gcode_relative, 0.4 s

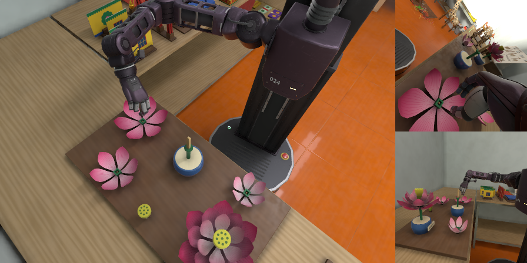R 422 -368 118, 18 -10 -98, 30 95 -4, 26, tips 13 20 104, 20 59 105, 5 58 105, -8 34 56, -18 33 50. Base. Camera 732 18 752, -46 -24 -86, -52 85 4

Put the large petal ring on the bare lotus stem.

G91 G1 X0.3 Y0.1 Z-2.7 A-0.4 B0.0 C1.6 S25.7
